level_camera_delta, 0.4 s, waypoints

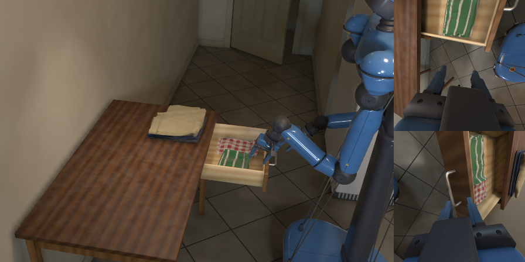R 490 1244 1822, -68 72 12, -71 -69 13, 36. L 308 1135 1566, -31 93 22, 92 35 -16, 60. Base. Camera 2041, 1 54 84, 100 -3 0

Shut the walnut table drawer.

R494554498503500512500 L499491445502500504500 B500500500
